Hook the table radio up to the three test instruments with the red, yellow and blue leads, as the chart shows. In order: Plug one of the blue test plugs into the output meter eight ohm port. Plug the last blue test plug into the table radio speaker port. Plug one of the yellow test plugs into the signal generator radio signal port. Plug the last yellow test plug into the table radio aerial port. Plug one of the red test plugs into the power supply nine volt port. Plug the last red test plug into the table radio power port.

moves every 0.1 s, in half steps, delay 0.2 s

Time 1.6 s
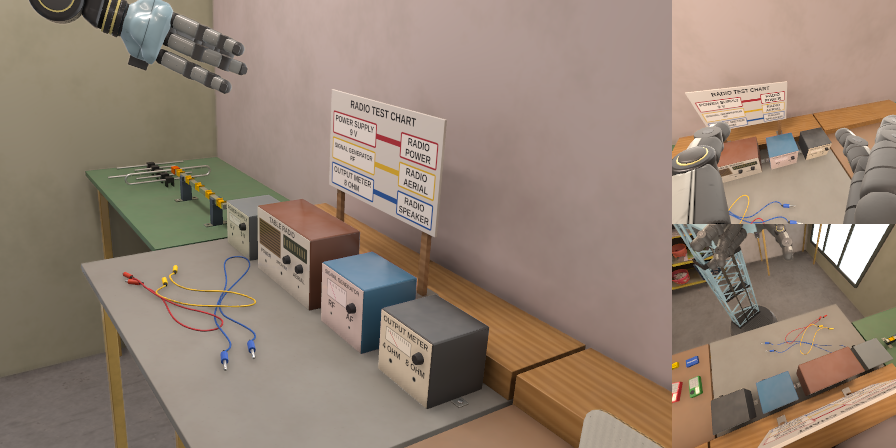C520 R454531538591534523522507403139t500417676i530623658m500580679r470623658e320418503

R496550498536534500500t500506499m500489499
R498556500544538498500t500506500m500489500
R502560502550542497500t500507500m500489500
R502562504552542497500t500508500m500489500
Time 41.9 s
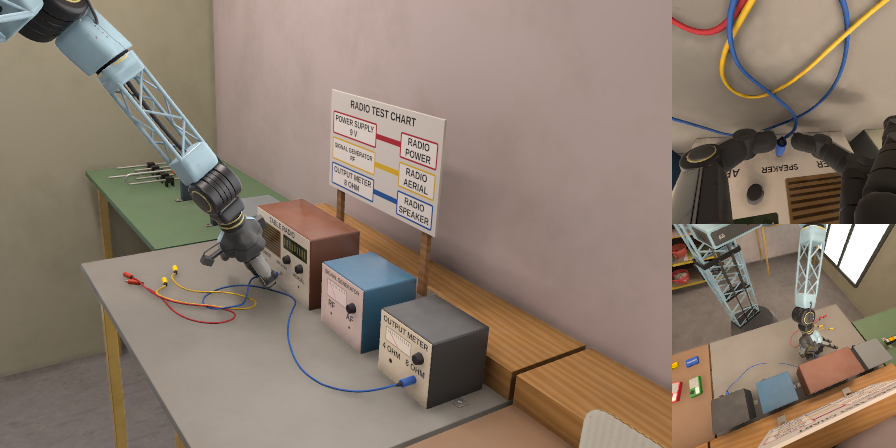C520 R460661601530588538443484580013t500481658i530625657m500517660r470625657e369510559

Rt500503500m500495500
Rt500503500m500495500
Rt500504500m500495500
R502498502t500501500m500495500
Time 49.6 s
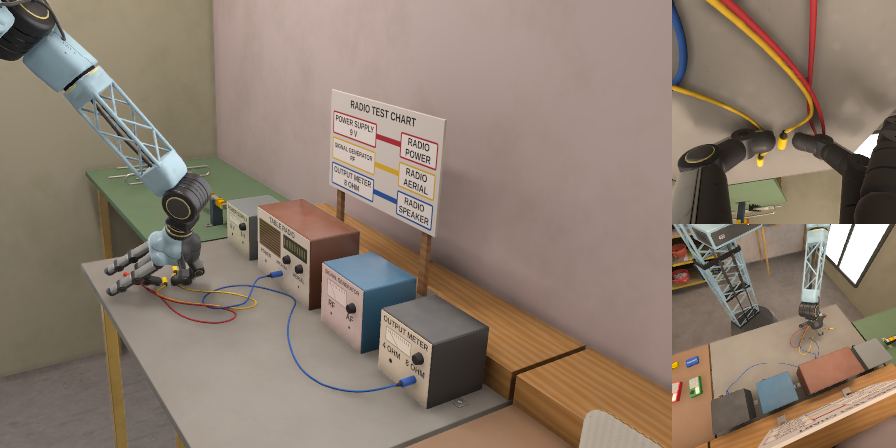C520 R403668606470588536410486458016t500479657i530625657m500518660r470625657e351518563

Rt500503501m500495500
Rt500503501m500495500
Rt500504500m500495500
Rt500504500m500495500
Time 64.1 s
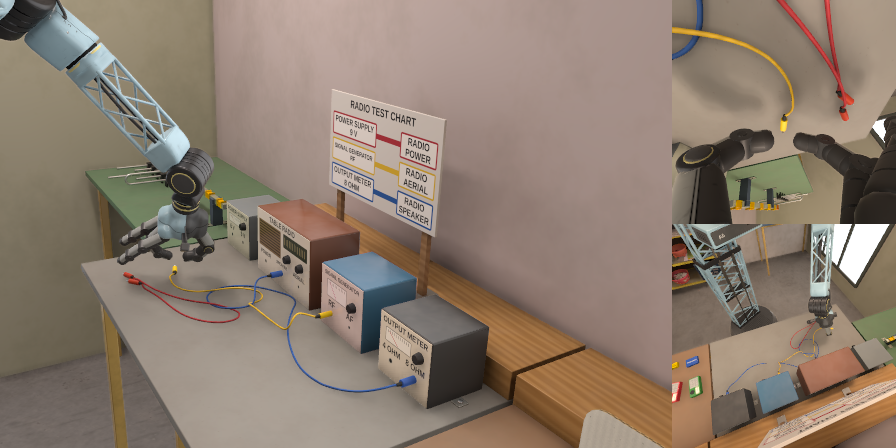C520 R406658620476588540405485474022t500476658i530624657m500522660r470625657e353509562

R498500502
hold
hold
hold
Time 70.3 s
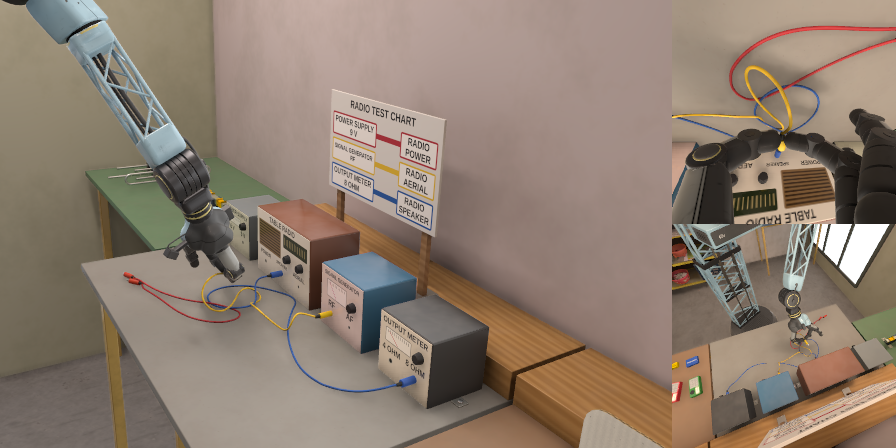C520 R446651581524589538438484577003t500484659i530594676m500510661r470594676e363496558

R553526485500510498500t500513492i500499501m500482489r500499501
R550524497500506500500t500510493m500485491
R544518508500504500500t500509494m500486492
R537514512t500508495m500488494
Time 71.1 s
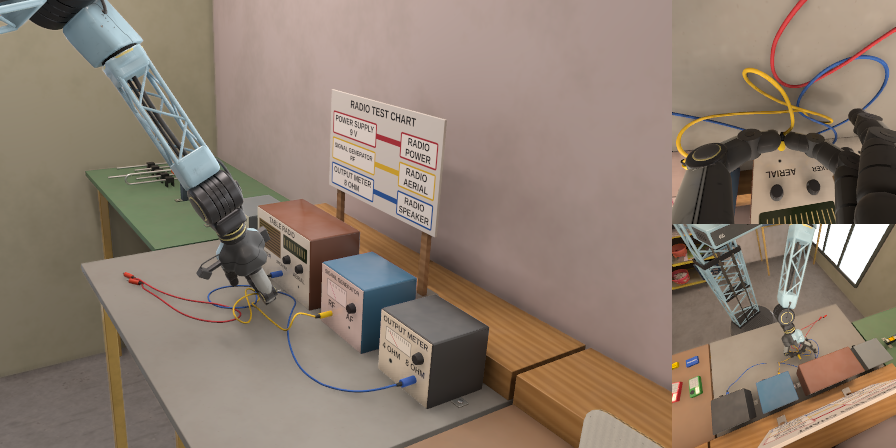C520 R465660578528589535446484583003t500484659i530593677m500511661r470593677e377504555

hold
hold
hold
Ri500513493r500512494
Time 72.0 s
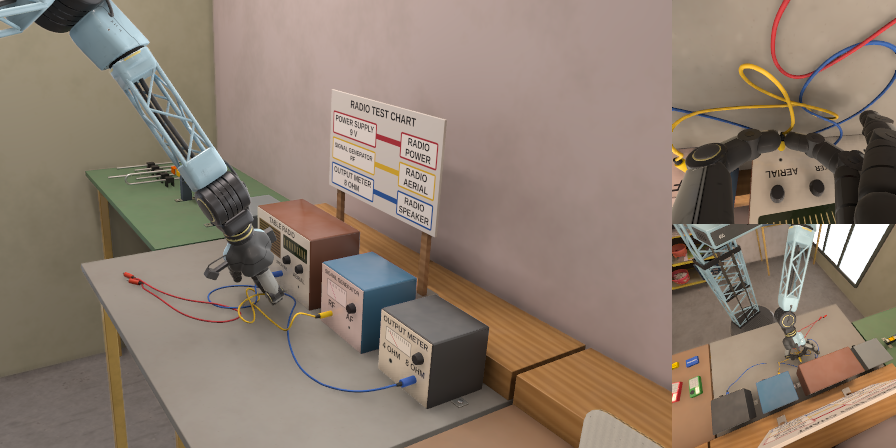C520 R467660579529589536446484583003t500484659i530606671m500511661r470606670e378505555

Ri500510492r500510492
Ri500509492
hold
hold
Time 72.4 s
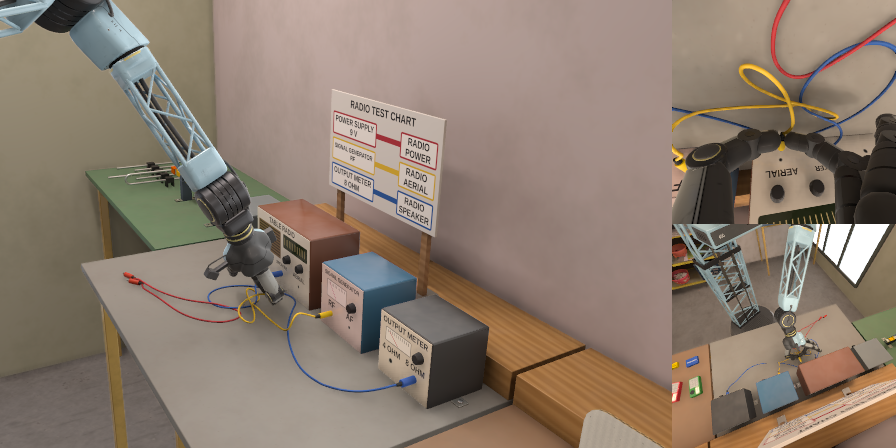C520 R467660579529589536446484583003t500484659i530620661m500511661r470620661e378505555

R504498502
R508496506
R516492509
R521490511
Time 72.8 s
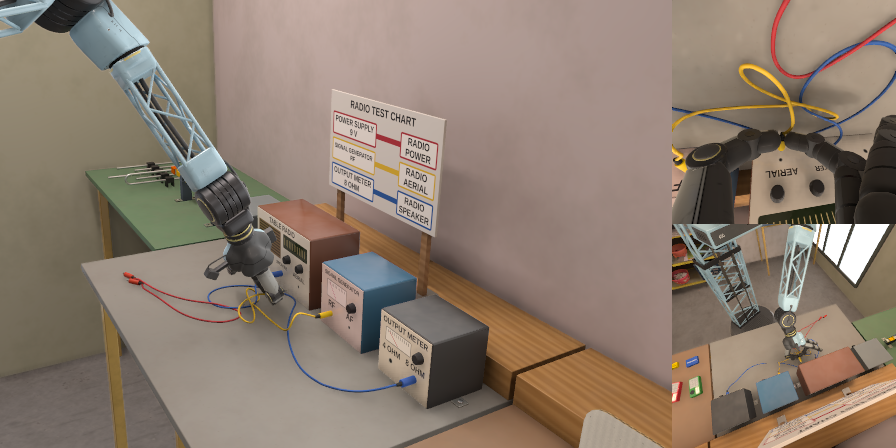C520 R467660579529589536446484583003t500484659i530623658m500511661r470623658e379505555

R519494511
R515498511e502506500
R510502507e498510502
Re502504500
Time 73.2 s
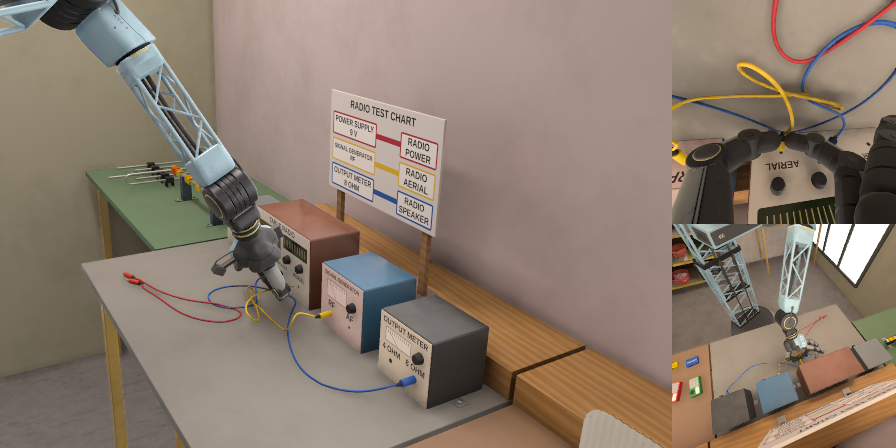C520 R470659582528589536446484583003t500484659i530623659m500511661r470623658e382504554

hold
R502500500
hold
hold
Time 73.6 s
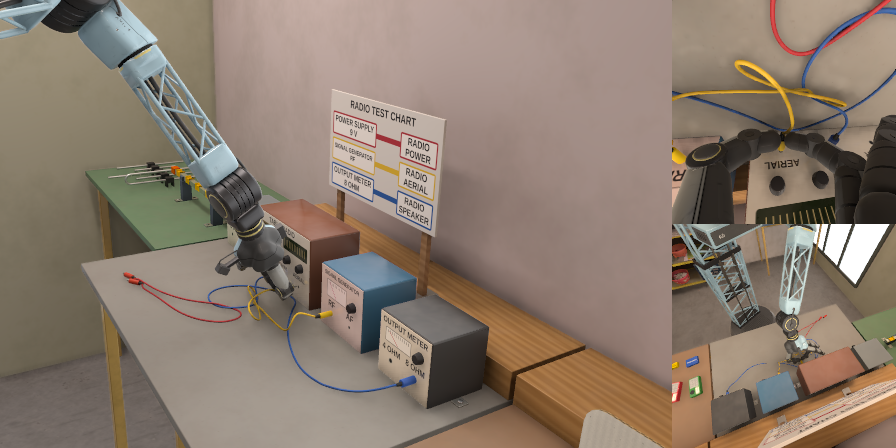C520 R472659582528589535446484583003t500484659i530623659m500511661r470623658e382505554

hold
R500500500
R500500502
R502502504
R504504506
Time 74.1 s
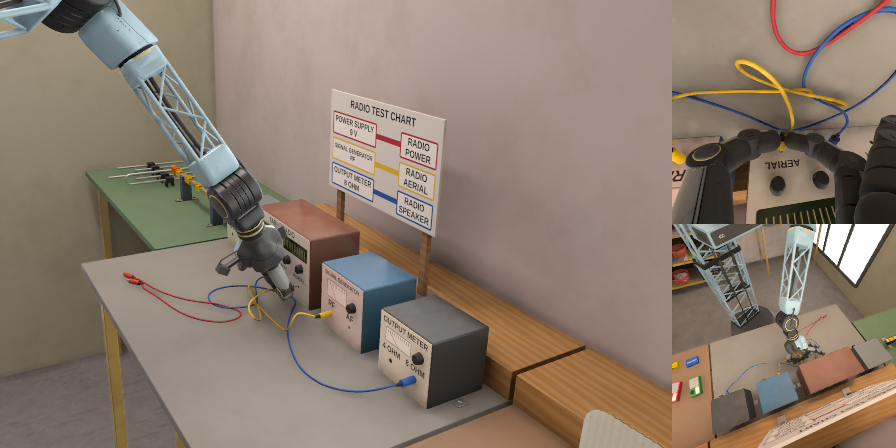C520 R472659583528589536446484583003t500484659i530623659m500511661r470623658e382505554

R506504506
R506502504
R506500504
R506500506
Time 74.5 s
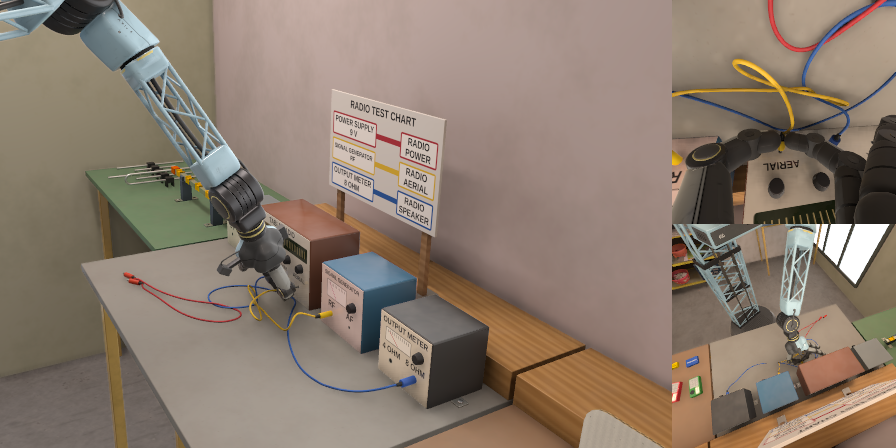C520 R473660584528589535446484583003t500484659i530623659m500511661r470623658e383506553

R508500506500498500500
R508498506
R508498504500498500500
R506496504
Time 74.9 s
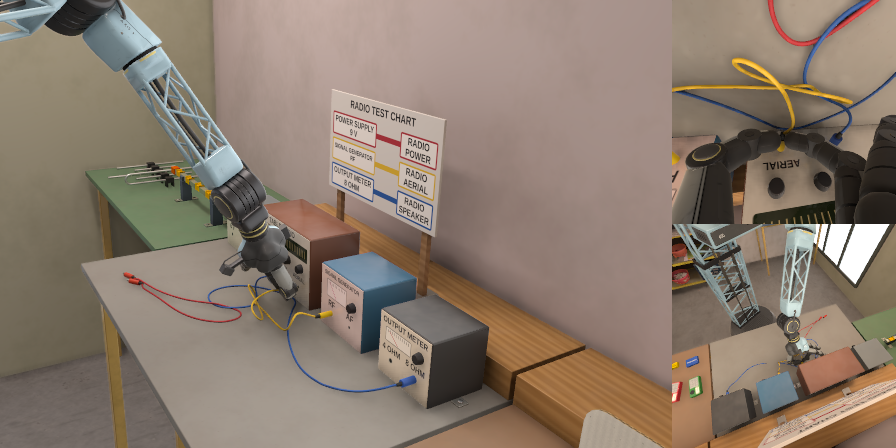C520 R474660584528589536445484582003t500484659i530623659m500511661r470623658e385506553

R506498504
hold
Ri500505496r500502499
hold
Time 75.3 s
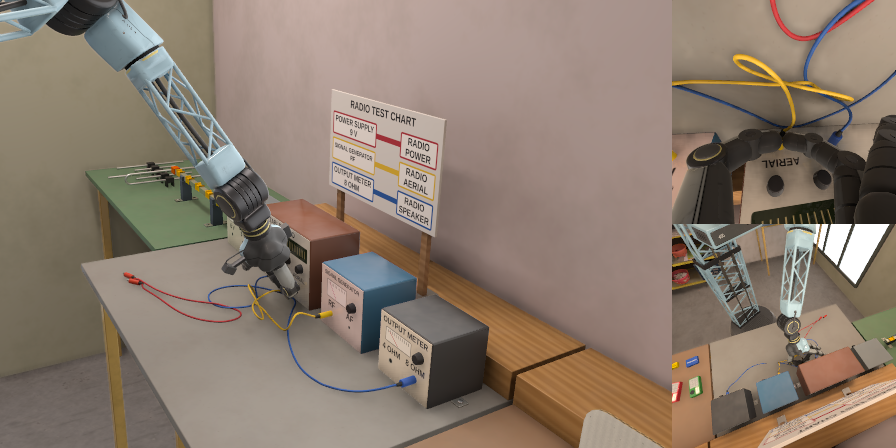C520 R475660585528589536445484582000t500487657i530623659m500505658r470623658e385506553

Rr500502498
Ri500501499r500501499
Rr500502498
Rr500505496
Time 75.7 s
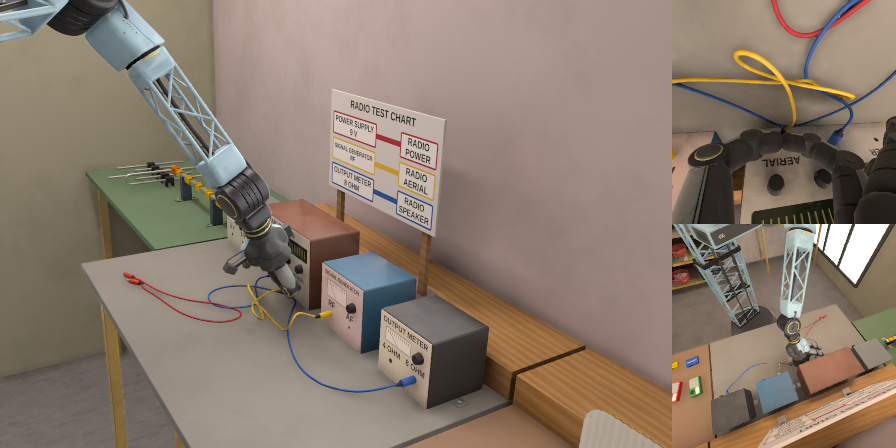C520 R475660585528589536445484582000t500487657i530627655m500505658r470626656e385506553

Rt500499501i500498502m500506502r500502498
Rt500495501m500511502r500499501
Rt500491502m500513502
Rt500490502
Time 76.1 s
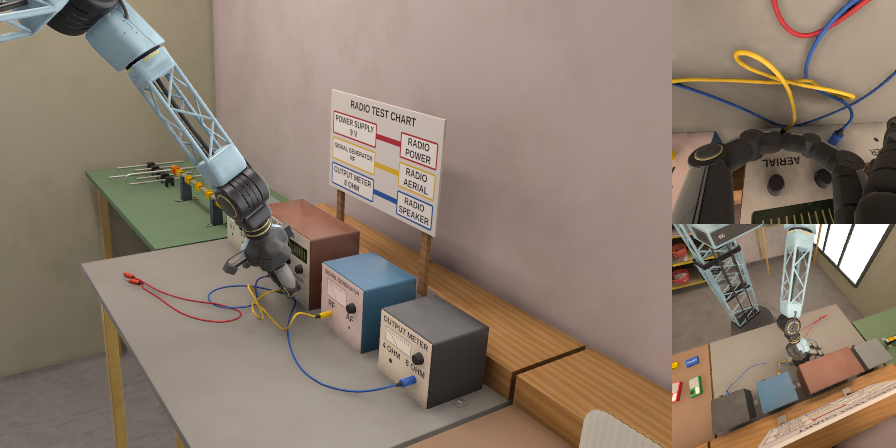C520 R475660585528589536445484582000t500487657i530626655m500506658r470626655e385506553

Rt500493501
Rt500497500
Rt500501500
Rt500501500
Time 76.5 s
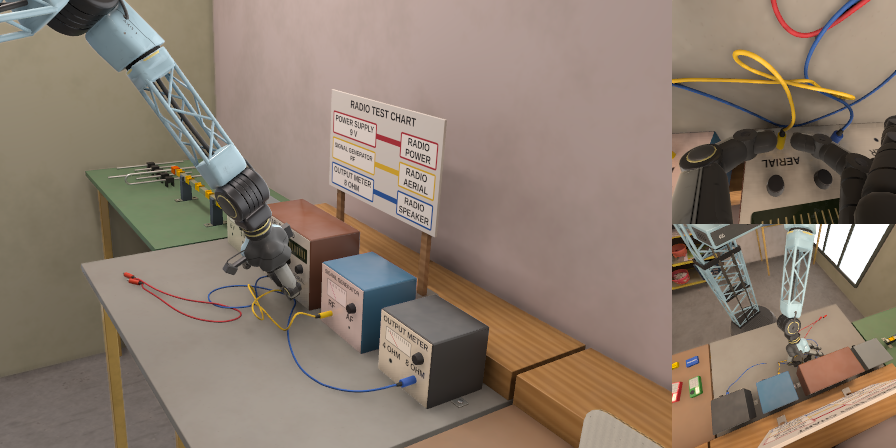C520 R475660585528589536445484582017t500479658i530625657m500518660r470625657e385506553

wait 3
R496502496
R490506495
R488508493
R490506495
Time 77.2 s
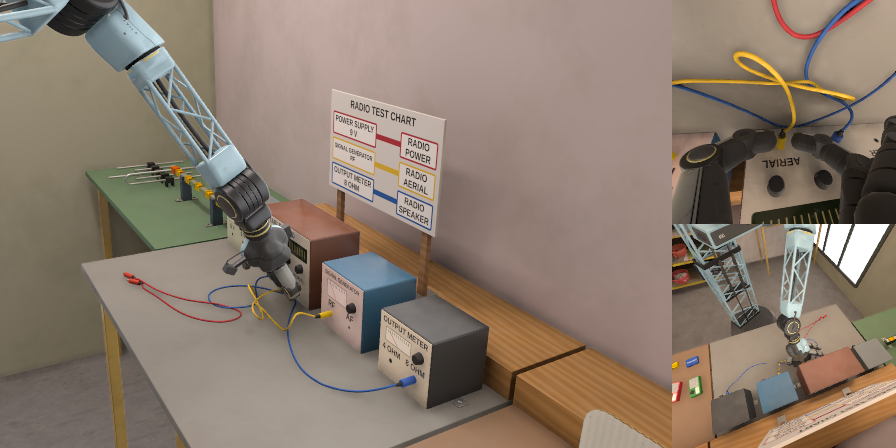C520 R474660585528589536445484582017t500479658i530625657m500519660r470625657e385506553

R494504496500498498500
hold
R498500500500500500500
hold
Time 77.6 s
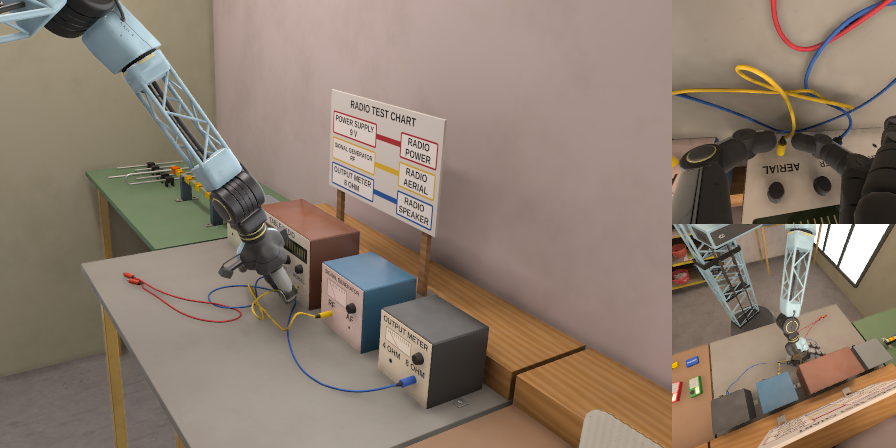C520 R473661584528589536444485582017t500479658i530625657m500519660r470625657e384507553

hold
R500500500
hold
hold
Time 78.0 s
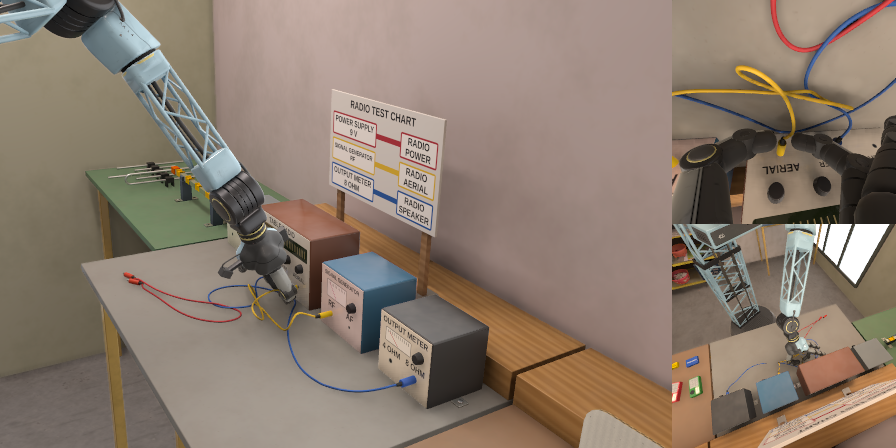C520 R473661584528589536445485582017t500479658i530625657m500519660r470625657e383507554

Rt500502500m500498500
R500498500t500505500m500495500
Rm500495500
Rt500504500m500495500
Rt500504500m500494500
Rm500494500
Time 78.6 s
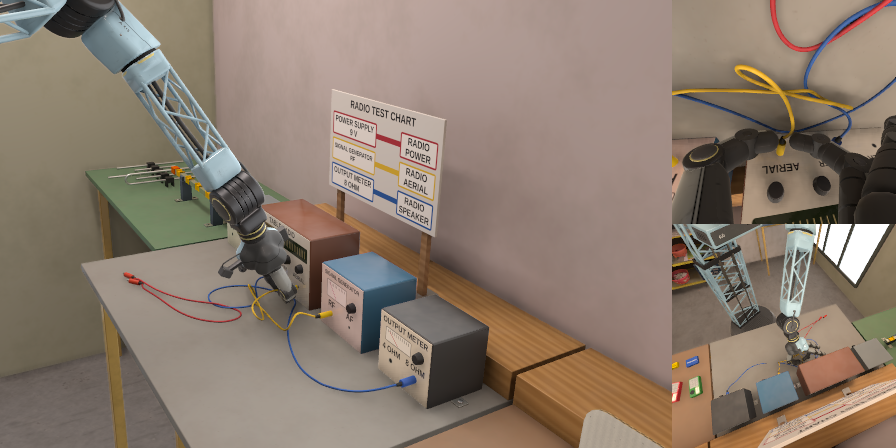C520 R473661584528589536445485582010t500482658i530625657m500516660r470625657e383507553

R500496500t500504500m500494500
R502494502t500499499m500494499
R506494506m500493498
R510496507t500503498i500499501m500495497
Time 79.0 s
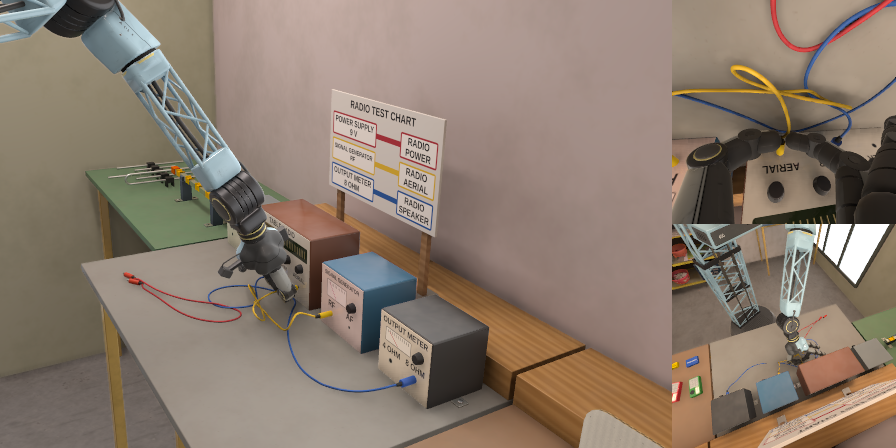C520 R473661584528589536445485582004t500484659i530625657m500511662r470625657e383506553

R510498507t500508496i500495505m500490493r500497502
R512498507t500513494i500493506m500484489r500494505
R512500507t500515492i500493506m500479485r500492507
R512500507i500492506r500492506
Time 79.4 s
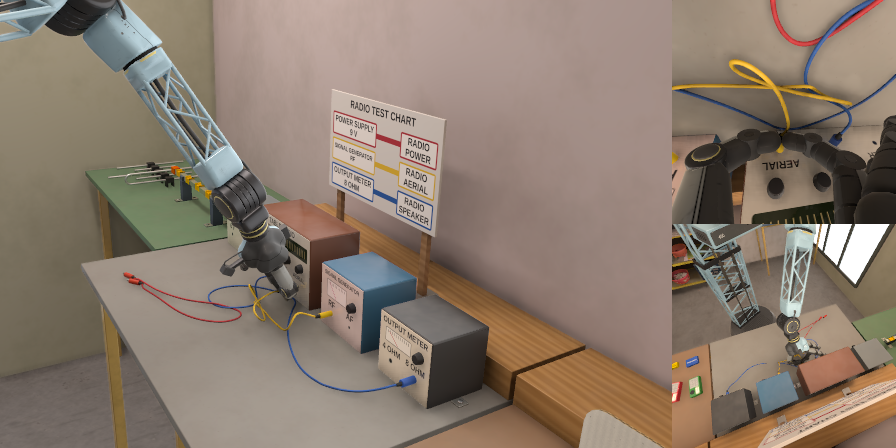C520 R474660585528589536445485582000t500485657i530623659m500508660r470622659e385506553

R510500507t500514492i500492506r500492506
Ri500492506r500492506
Ri500492505r500492505
Ri500492505r500492505
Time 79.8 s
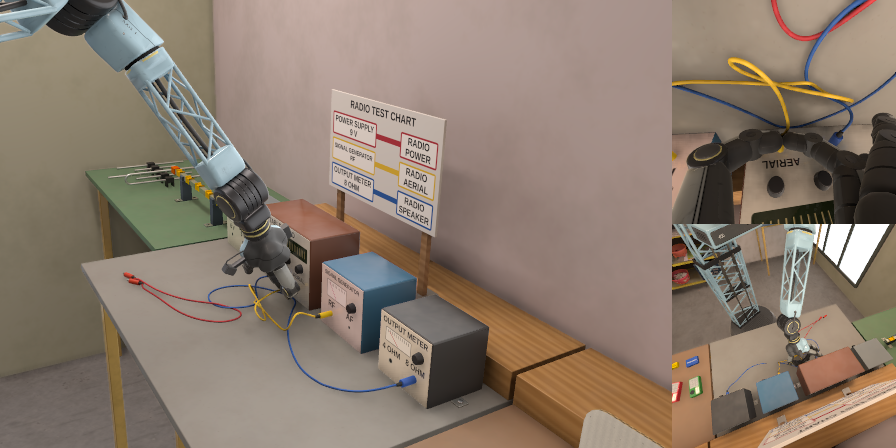C520 R475660585528589536445485582000t500486657i530613666m500508661r470613666e385506553

Ri500493504
Ri500492504r500494504
Ri500494503r500494503
R508500506t500509495i500502499m500486490r500502499
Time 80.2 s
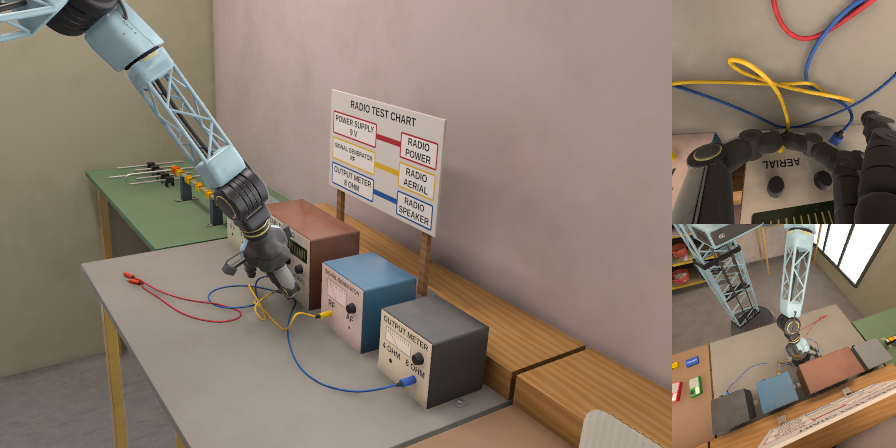C520 R475660585528589536445485582000t500486657i530605672m500508661r470605671e385506553

R506500504t500498499i500515490m500501496r500512492
R502500502t500491502i500516490m500512499r500516489
R500500500t500489502i500516489m500514500r500514490
R498496498t500489503i500512491m500513502r500514489
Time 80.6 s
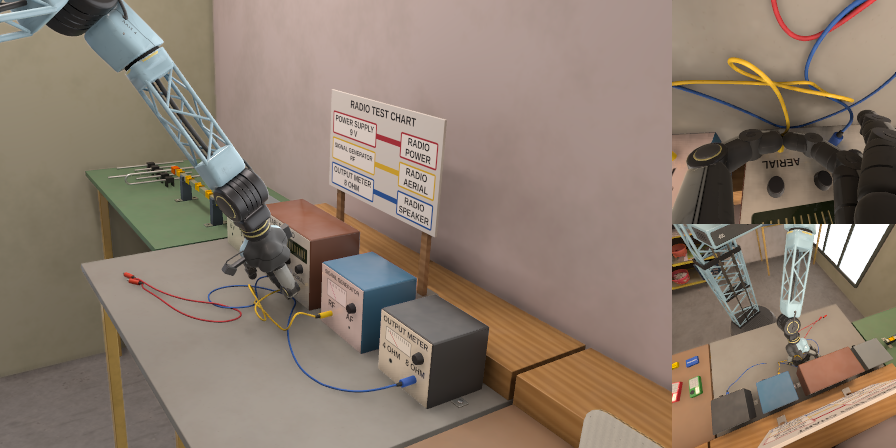C520 R475660585528589536445485582000t500486657i530605671m500509660r470606671e385506553

R498490494t500492501i500508493m500506501
R494482490t500498499m500501500
R491476488t500501499
R492478492
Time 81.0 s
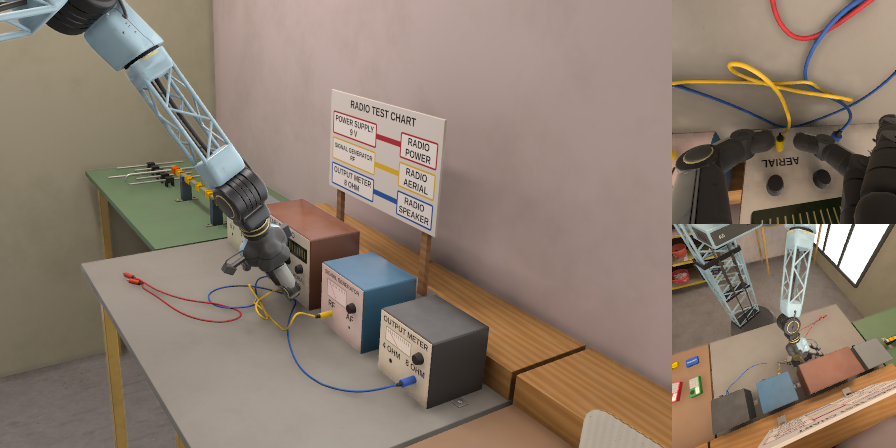C520 R474659584528589536445485582024t500475658i530623659m500522660r470624658e384504553

R494484494
hold
hold
hold
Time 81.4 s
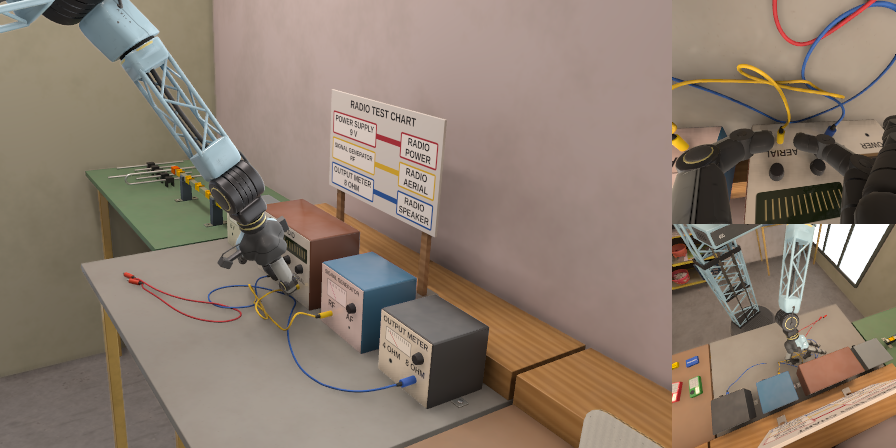C520 R473655583528589536445485582022t500476658i530624657m500522660r470625657e383501553

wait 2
R492498502500494500500
R482496505500488500500
R466494510502480500500
R451494514502472500500e474498509
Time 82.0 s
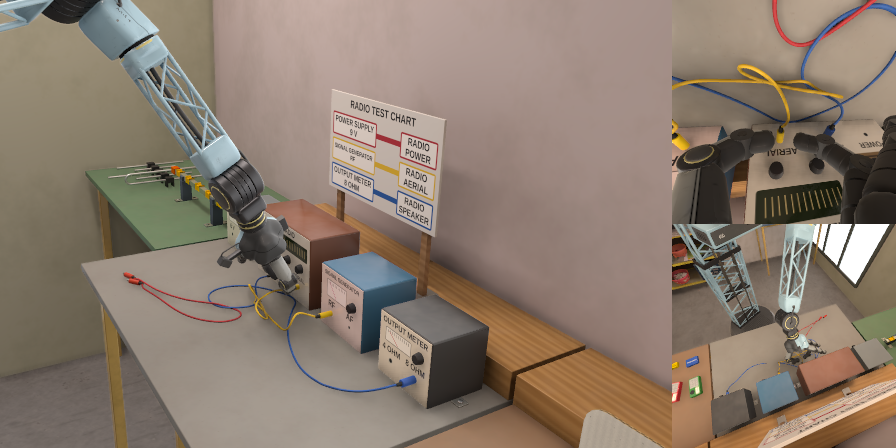C520 R472655583527589537442485580022t500476658i530624657m500522660r470625657e382500553

R433492519500460500500e467498512
R417492524500450502500e465496512
R405492529500442502500
R396492533502436502500
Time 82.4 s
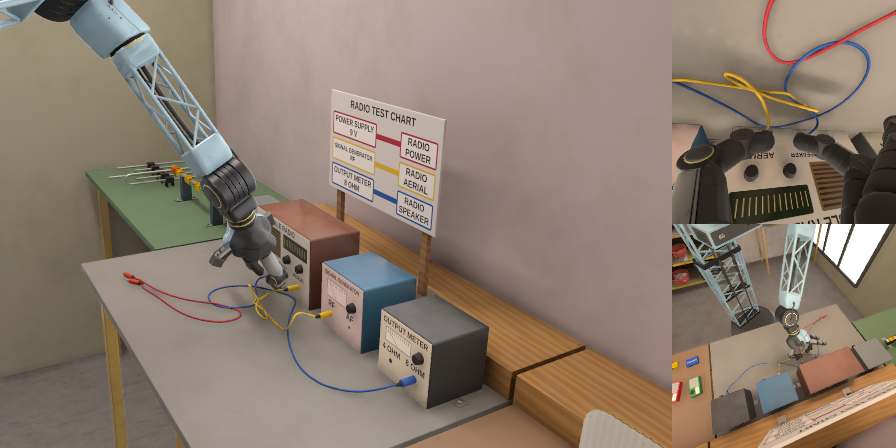C520 R460653587518589542426484565022t500476658i530624657m500522660r470625657e376500555

R392494533502434502500
R390496536502432504500
R392498537500432504500e463508512
R390500538500432504500e461510512
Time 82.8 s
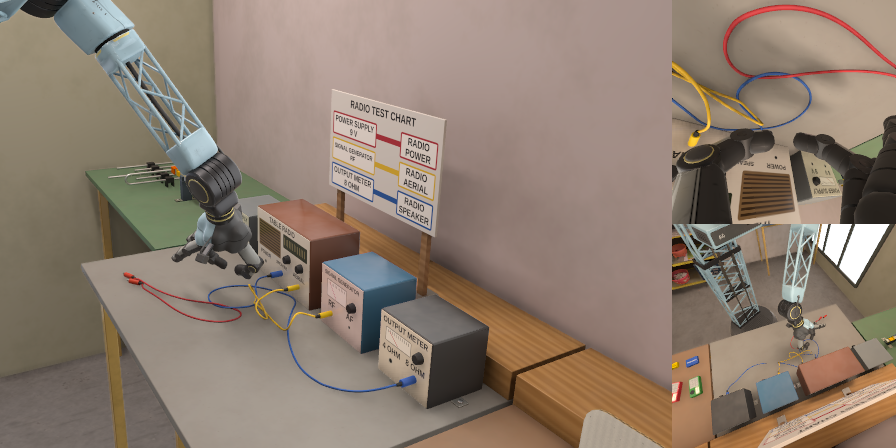C520 R439652593498588547405484526022t500476658i530624657m500522660r470625657e369498557

R388502538500432504500e461514512
R390506538500432504500
R394510537500434502500
R394514537500434502500
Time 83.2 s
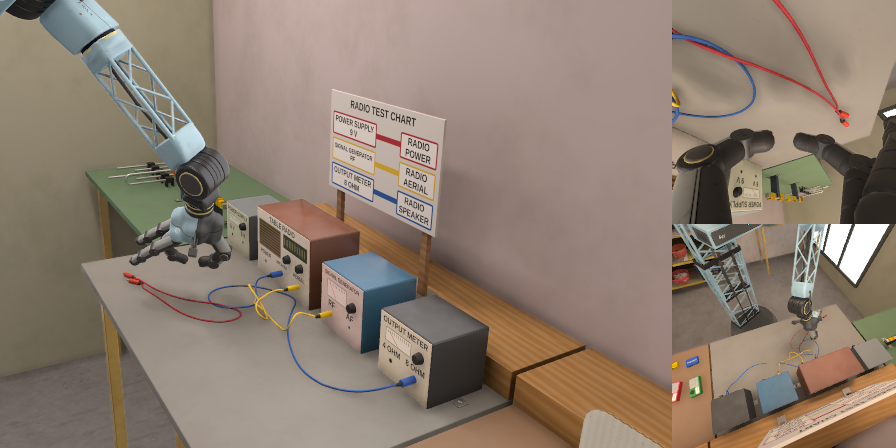C520 R416652601475588540404482479022t500476658i530624657m500522660r470625657e360501560

R400514535498440502500
R410516533498446502500
R425516528500456502500
R441514521500464502500
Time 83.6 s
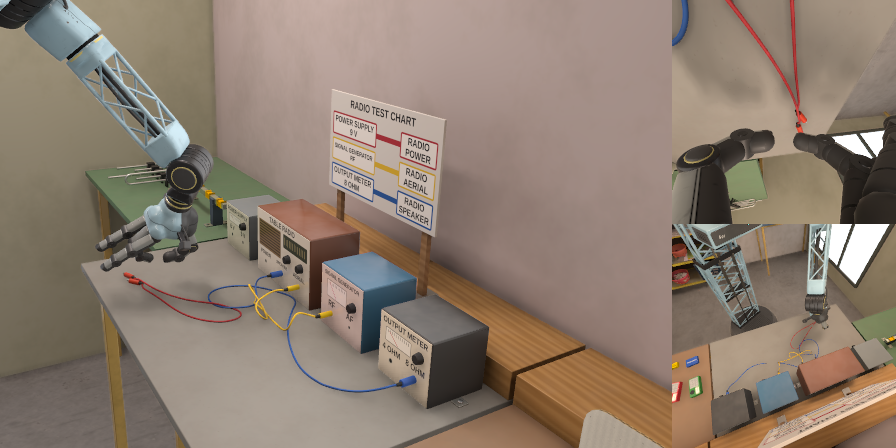C520 R394655608460588525422481440022t500476658i530624657m500522660r470625657e351506562

R461510514500474502500
R474506507500484502500
R488502505
hold
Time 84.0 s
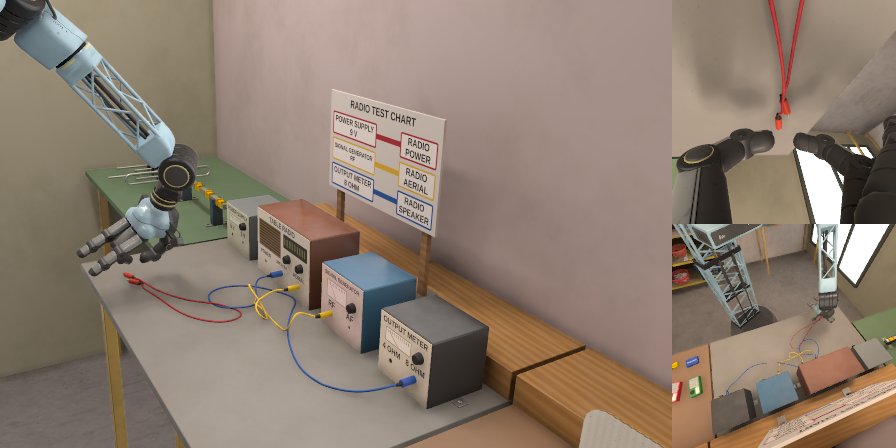C520 R383657612454588515439481423022t500476658i530624657m500522660r470625657e347510563

R500500500500500500500
hold
hold
R498506502
R498514502
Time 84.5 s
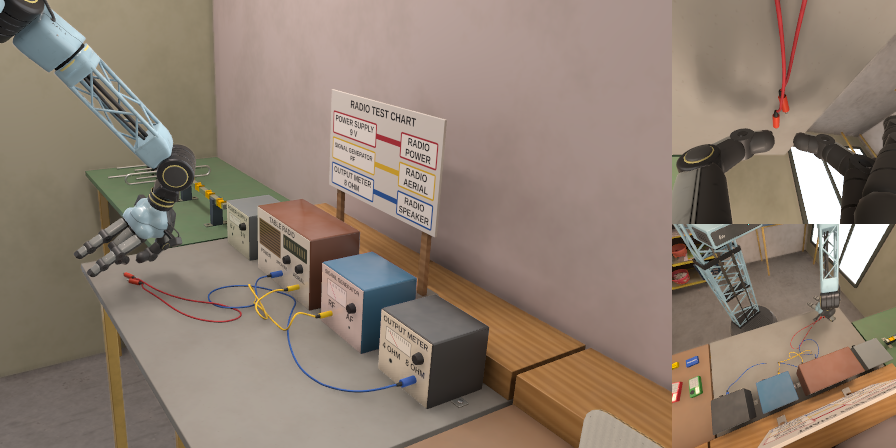C520 R382658612454587514440481422022t500476658i530624657m500522660r470625657e347511563

R496526504
R496534504
R496534502
R498528502
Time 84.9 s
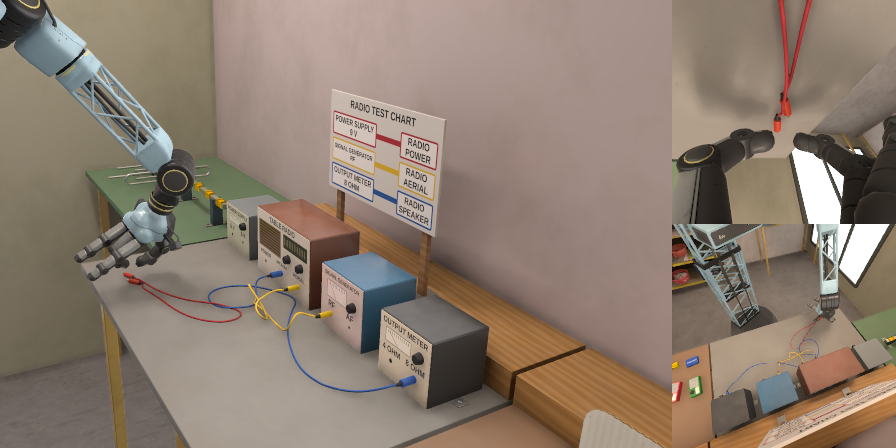C520 R381662613453587514441480422022t500476658i530624657m500522660r470625657e347515563

R500522500
R500518500
R500512500
R500508500
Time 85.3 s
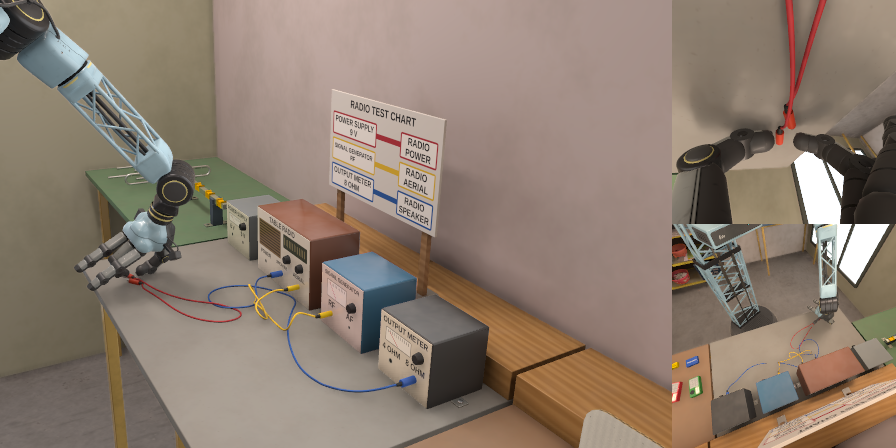C520 R381667613453587514440480422022t500476658i530624657m500522660r470625657e348519563

R500504500500498500500
hold
hold
R500502500500498500500t500501501m500498500
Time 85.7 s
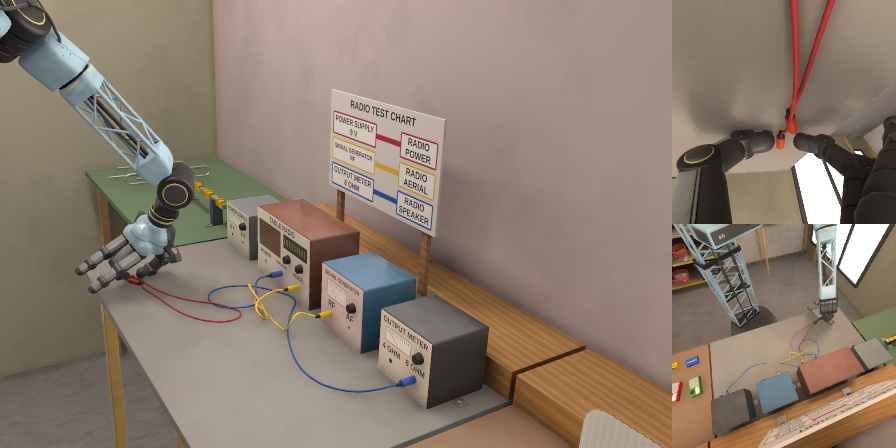C520 R381668613453587513441481422022t500477657i530624657m500522660r470625657e348520563

R502502500t500504501m500495500
R502502500500496500500
Rt500504500m500495500
Rt500503500m500495500
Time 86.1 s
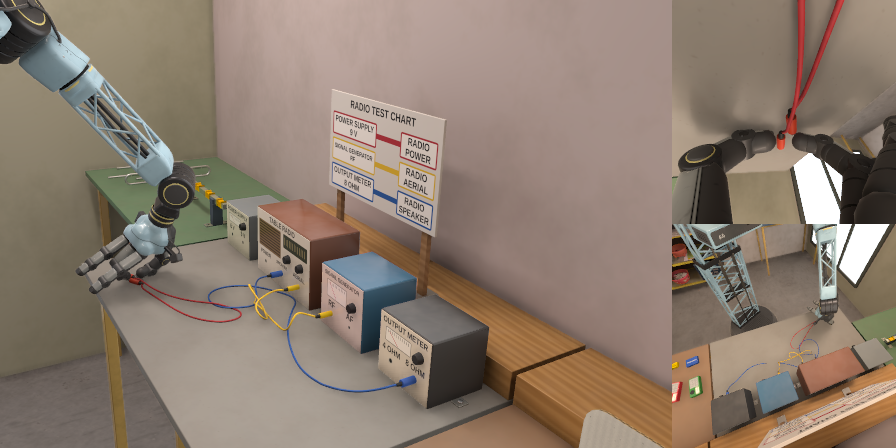C520 R381668613453588513442481421015t500479658i530624657m500518660r470625657e349520563

Rt500503500m500495500
Rt500503500m500501500
Rt500504500
Rt500499500m500499500
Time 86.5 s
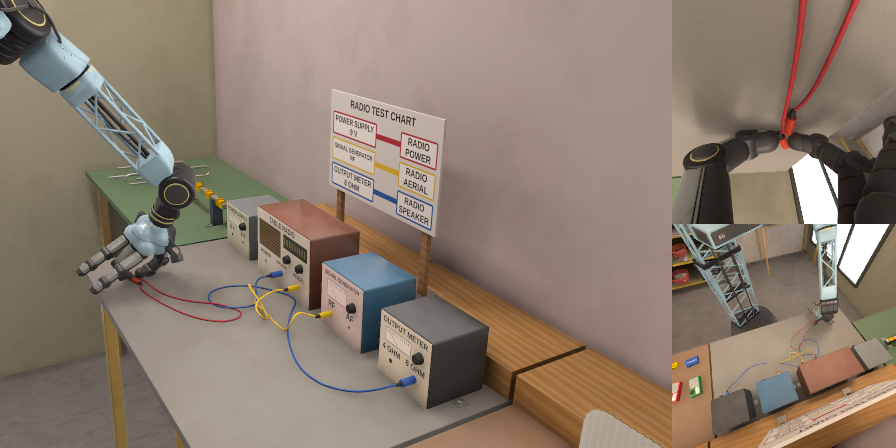C520 R381668613453588512443481420008t500483658i530624657m500514660r470625657e349520563

Rt500501498i500498502m500492497r500498501
R500498500t500505496i500494505m500485493r500495504
R500494500t500511493i500493506m500480488r500493506
R500484500t500513493i500492506m500480487r500492506
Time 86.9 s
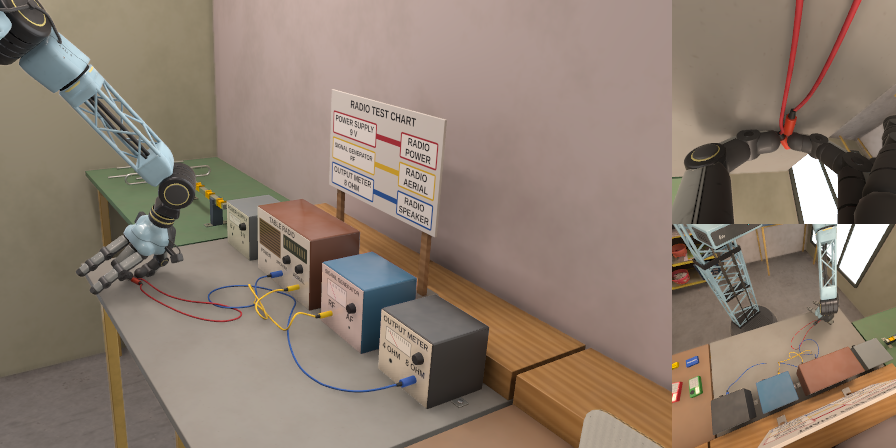C520 R381668613453588512443481420005t500483657i530623658m500512659r470622659e349520563

R500478500t500510495i500492506m500489494r500492506
R500478500t500508497i500492506m500490496r500492506
R500482500t500498503i500509493m500504505r500509493
Rt500501502m500501504r500511491
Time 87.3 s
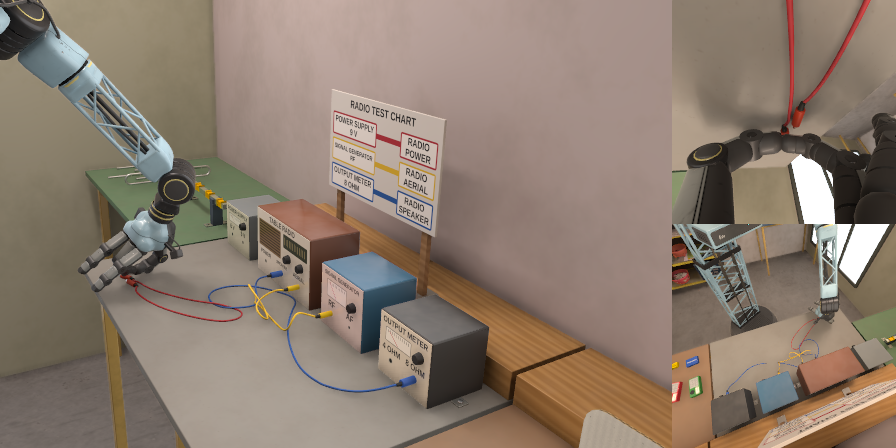C520 R381665613453588512443481420000t500487656i530613666m500505655r470614666e348517563

Rt500504501
R500500500t500502499r500504496
Rt500504498i500493505m500496498r500493506
Rt500502498m500497499r500493506
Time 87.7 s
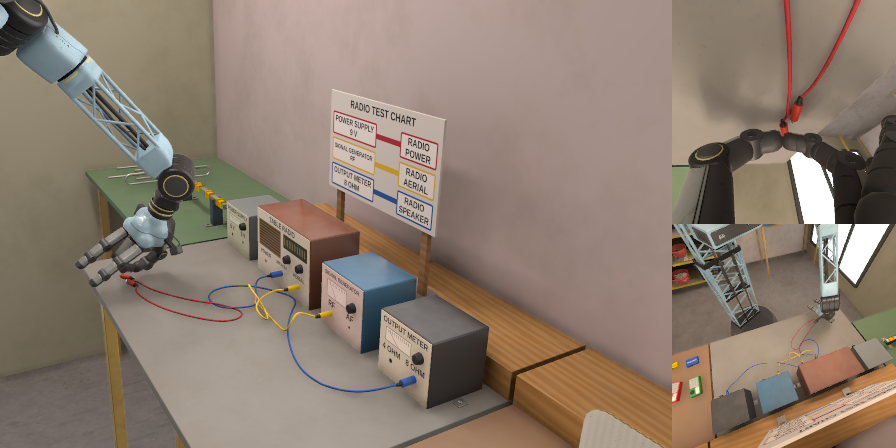C520 R381664613453588512443481420000t500487658i530624658m500507660r470623658e348516563

Ri500492506r500493506
Ri500494504r500493505
R500504500t500502499i500496504r500494504
R500506500i500496503r500494504
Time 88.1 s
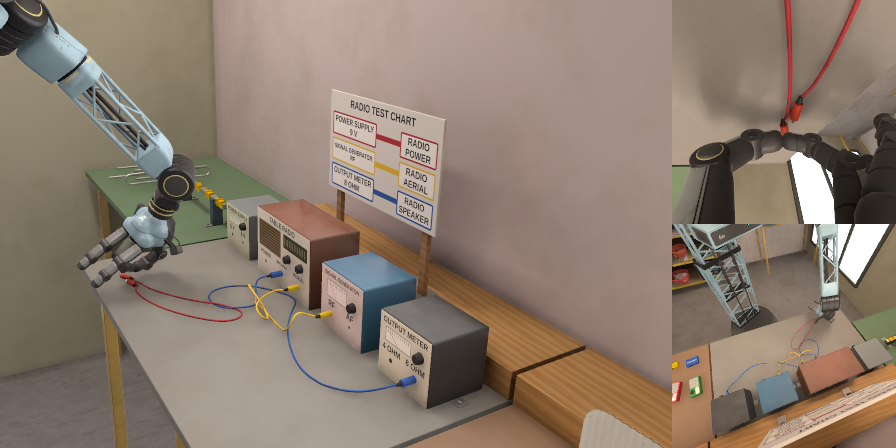C520 R381664613453588512443481420000t500487658i530615664m500507659r470616664e348516563

R500508500i500496503r500497502
R502506500i500498501m500498499
R502504500i500499501
R500502500
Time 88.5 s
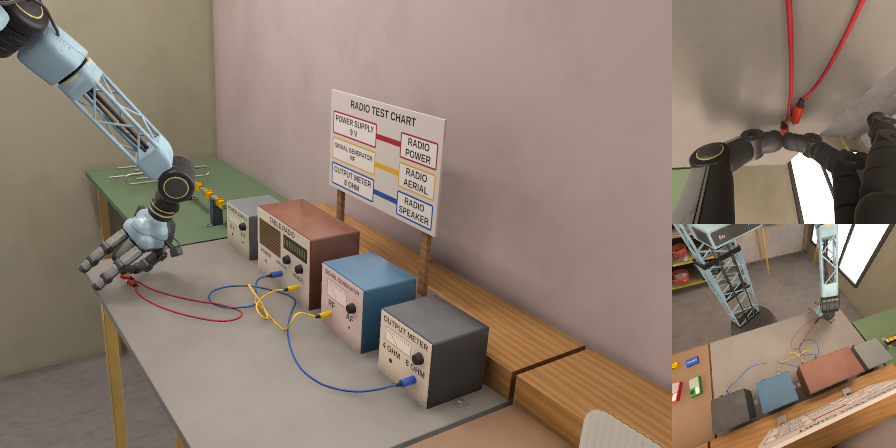C520 R381665613453588512443481420000t500487658i530611668m500507659r470611667e348518563

hold
Rt500501498m500499499
hold
Rt500498499i500503497m500503500r500503498
Rt500492501i500510493m500510501r500509493
